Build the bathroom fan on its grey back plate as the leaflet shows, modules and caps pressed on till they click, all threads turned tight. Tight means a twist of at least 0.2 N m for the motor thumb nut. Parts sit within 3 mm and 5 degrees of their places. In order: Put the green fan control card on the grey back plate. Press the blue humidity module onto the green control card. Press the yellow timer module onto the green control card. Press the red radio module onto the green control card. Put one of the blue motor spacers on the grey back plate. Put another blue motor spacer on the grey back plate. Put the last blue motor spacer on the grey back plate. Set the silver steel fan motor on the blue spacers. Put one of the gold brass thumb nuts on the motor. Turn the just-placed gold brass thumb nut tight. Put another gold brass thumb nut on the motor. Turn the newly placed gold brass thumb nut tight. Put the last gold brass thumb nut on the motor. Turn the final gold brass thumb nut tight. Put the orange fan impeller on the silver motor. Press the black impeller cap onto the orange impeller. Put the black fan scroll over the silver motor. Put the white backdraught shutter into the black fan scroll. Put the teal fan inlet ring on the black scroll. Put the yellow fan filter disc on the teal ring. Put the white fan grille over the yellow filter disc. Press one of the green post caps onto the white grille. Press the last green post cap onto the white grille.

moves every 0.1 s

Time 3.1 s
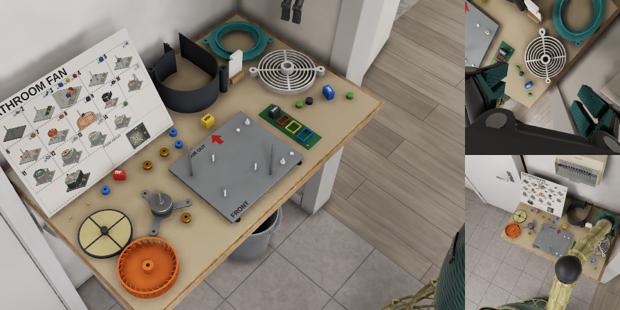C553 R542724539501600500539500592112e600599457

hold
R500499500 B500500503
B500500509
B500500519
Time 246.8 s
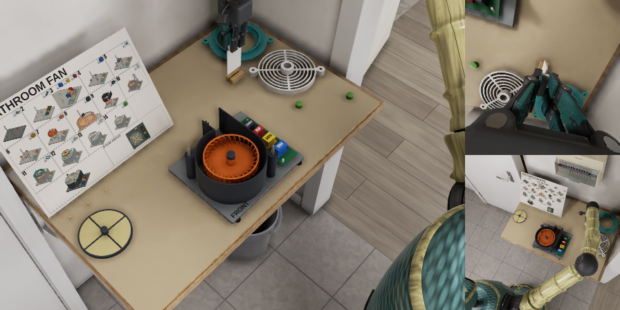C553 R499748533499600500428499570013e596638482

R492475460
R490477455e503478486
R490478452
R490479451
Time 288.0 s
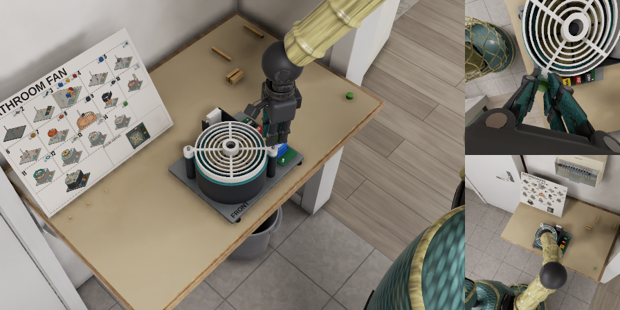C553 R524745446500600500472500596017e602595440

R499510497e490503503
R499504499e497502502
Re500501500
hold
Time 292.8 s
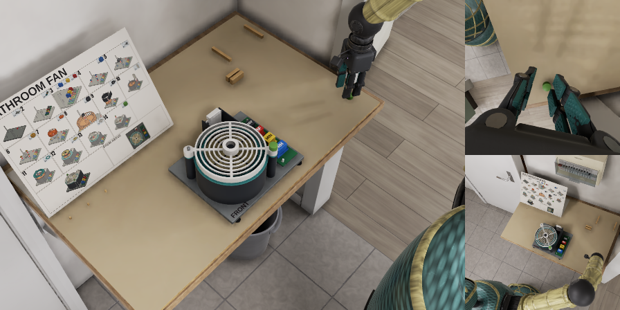C553 R582771513499600499472501596033e626612462

R517521520e498515515
R508518509e496512511
R502510502
hold
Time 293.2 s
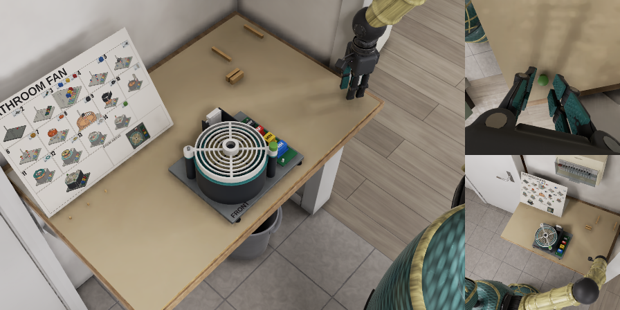C553 R585778517500600499472501596033e626618467

hold
hold
R499505500
R499511500
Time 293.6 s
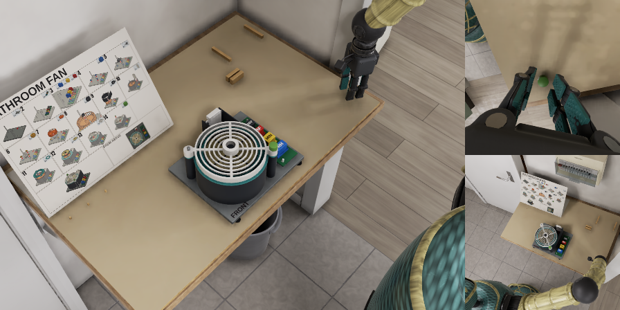C553 R585779517500600500472500596033e625618468

R499513500
R499511500
R500506499501500500500
hold
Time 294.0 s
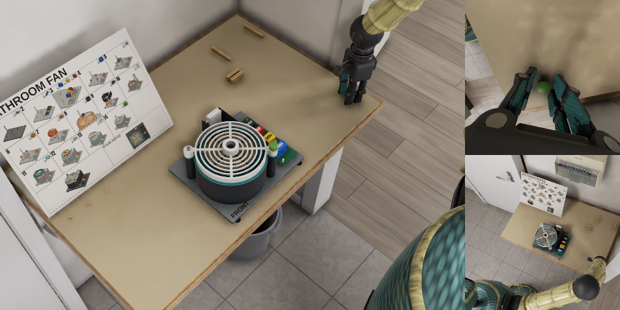C553 R585783517500600500472500596033e622621470

hold
R500499500500500500467
hold
hold
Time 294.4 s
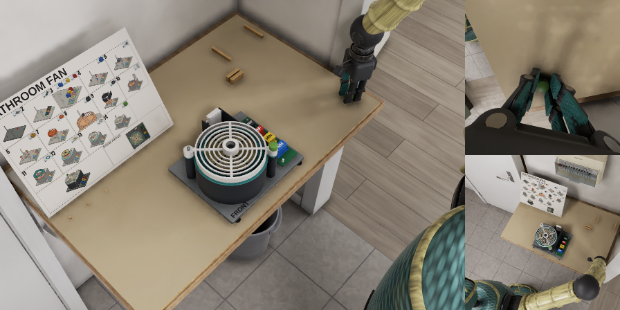C553 R585783517500600500472500596017e622621470

hold
R499498499
R499492498
R497485497
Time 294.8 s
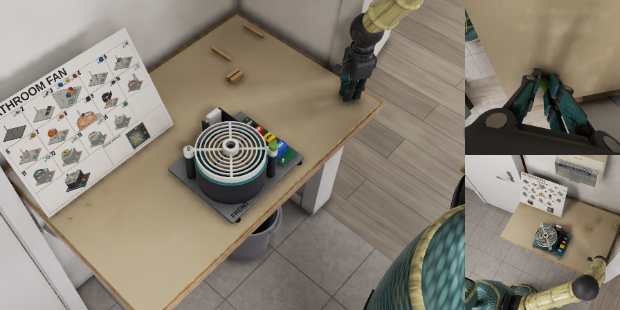C553 R584781517500600500472500596017e623620470

R490478493
R481475486
R470476480
R462479475
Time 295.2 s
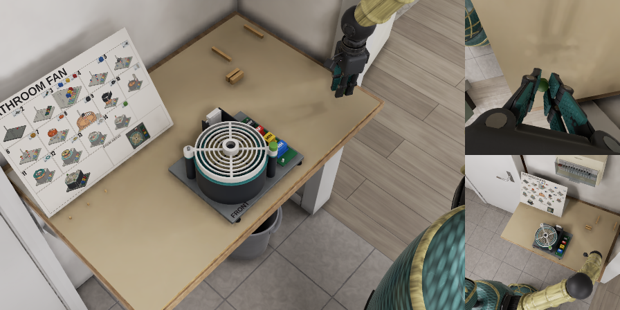C553 R574771510500600501472499596017e619612463

R459481473
R459481473
R460481473
R460481473
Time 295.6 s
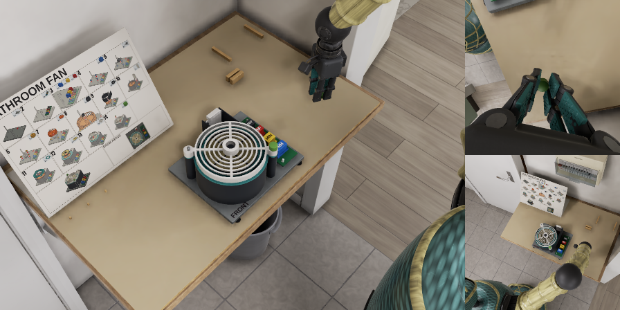C553 R556763499500600501472499596017e607605455

R459481474
R459482474
R460482473
R460481473
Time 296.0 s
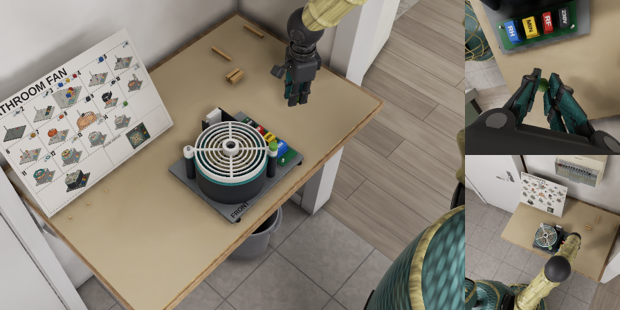C553 R538755487500600501472499596017e596600446

R460481473
R459481473
R459482473
R459483474
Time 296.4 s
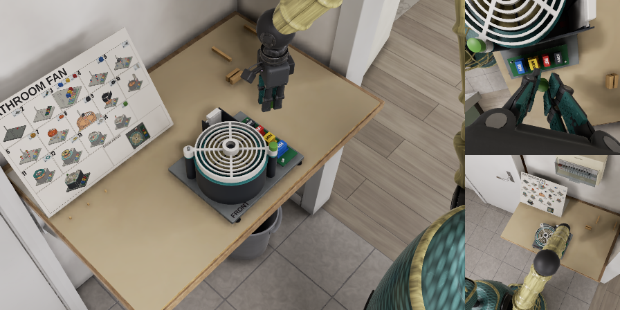C553 R520747475500600501472500596017e587596437

R458486473
R458489472
R457491473
R457493472
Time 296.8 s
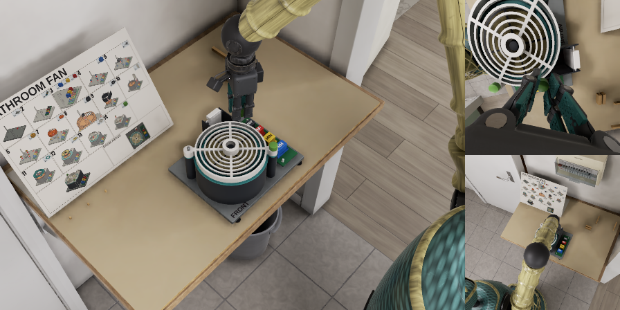C553 R501742463501600501472500596017e576595429

R457494472
R457495472
R457496472
R458498473
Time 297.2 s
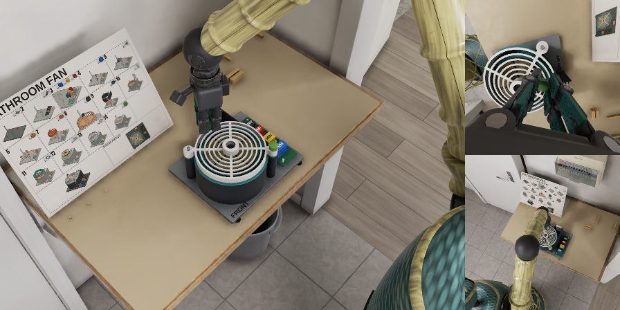C553 R482740451500600501472500596017e563596422

R465504477
R474509483
R485514491
R493515496
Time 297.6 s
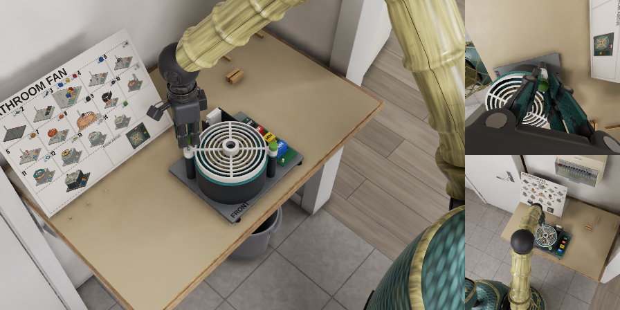C553 R472745445500600500472500596016e553600418

R498510499
R500503500500500501500
hold
hold
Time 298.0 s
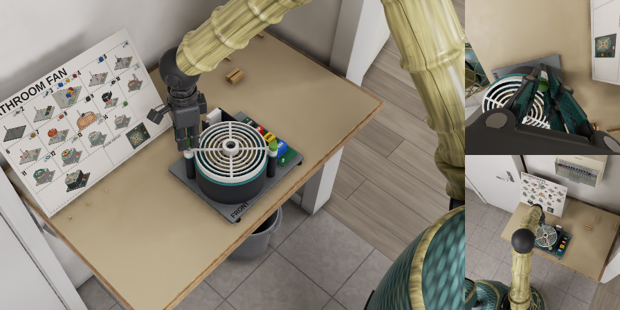C553 R472746445499600500472500596016e552602419

hold
hold
hold
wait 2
R501504499
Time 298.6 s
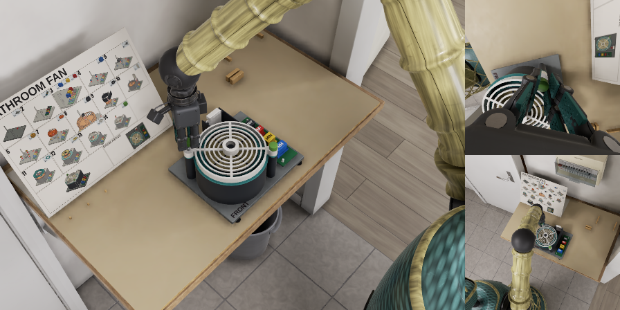C553 R472747445499600500472500596016e552602419

R502509499
R501509499
R500507500
R500506500
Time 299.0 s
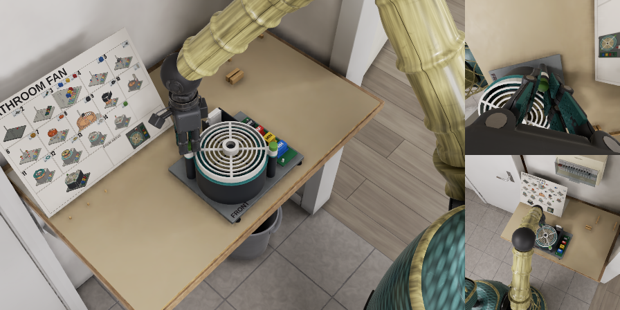C553 R473750444499600500472500596016e550603420

R500507499
R500508499
R500509500
R500512500
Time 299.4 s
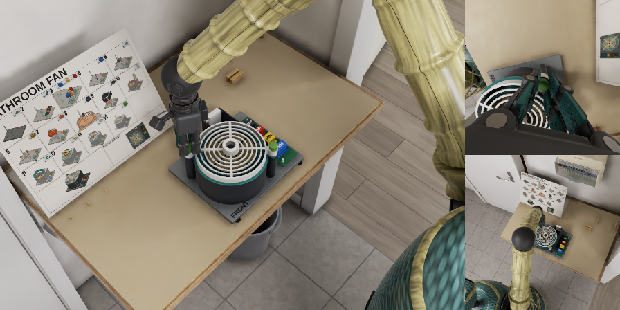C553 R473752444499600501472499596016e549604420

R500515500
hold
R500514500
R500508500
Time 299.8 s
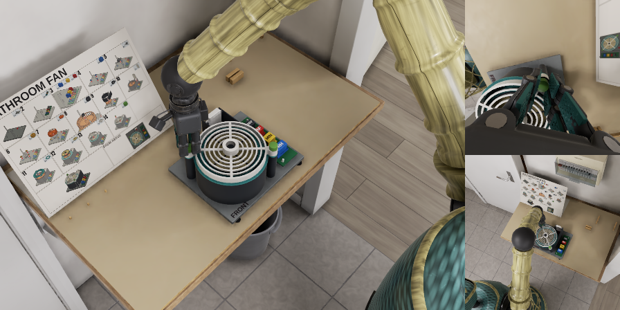C553 R473752444499600501472499596016e549604420

R501502500
R501501500
hold
hold
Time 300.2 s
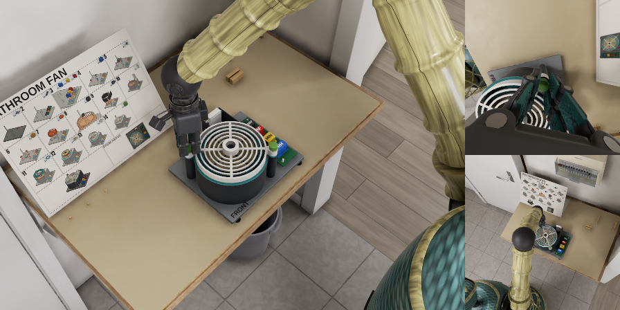C553 R473752444499600500472499596016e549604420

R500500500500500500511
hold
R500499500
R500497499
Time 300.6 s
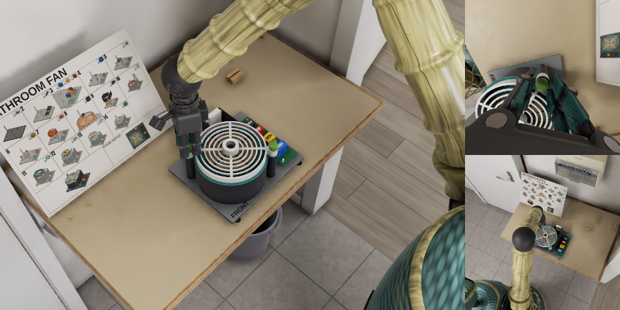C553 R473752444499600500472499596028e549604420

R500491499
R500483500500500500540
R501473502500500500540
R504467505500500500540
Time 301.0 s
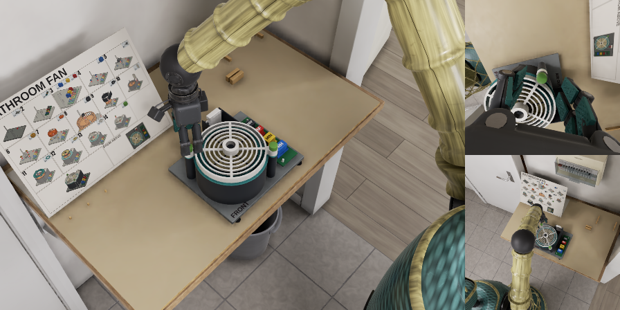C553 R473743445499600500472499596068e553600419

R510465515500500500540
R517467525499500499540
R521473534499500499524
R523480539500500500500
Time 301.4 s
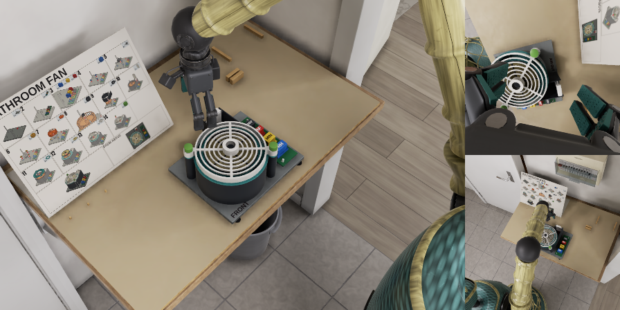C553 R481729457500600500472500596112e566595422

R523488538
R521493534
R516497526
R510499517
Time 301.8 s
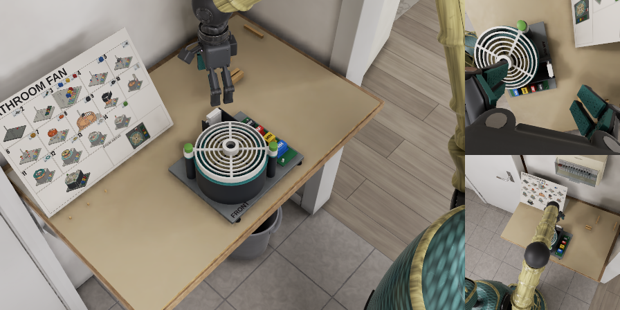C553 R489727471499600499472500596112e575595429

R505499507
hold
hold
hold
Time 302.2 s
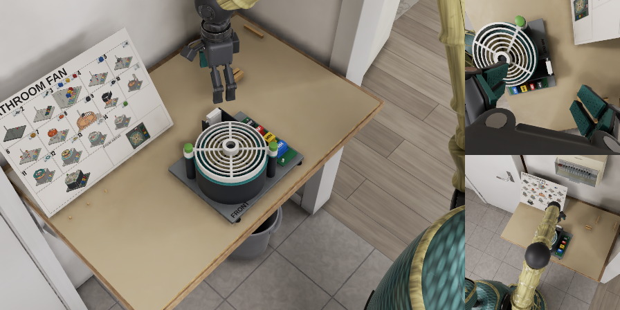C553 R490726472499600500472500596112e576595430

hold
R500500500
hold
hold
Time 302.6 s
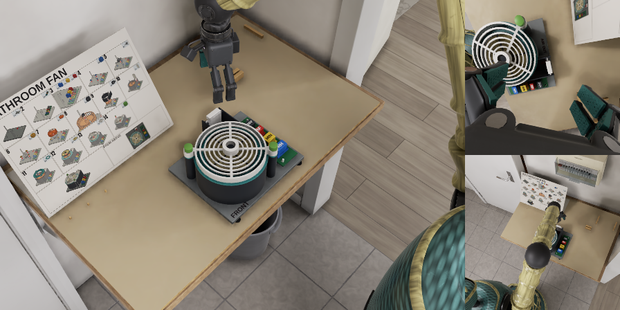C553 R490726472500600500472500596112e576595430

hold
hold
hold
hold
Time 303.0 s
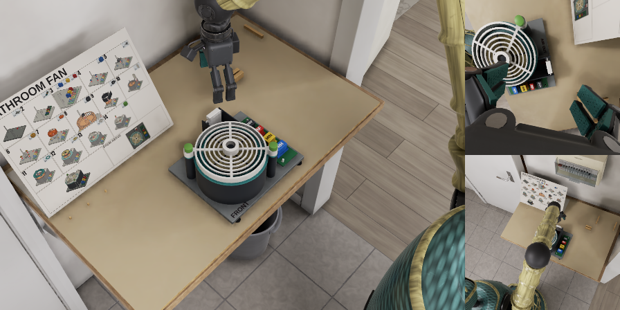C553 R490726472500600500472500596112e576595430

done
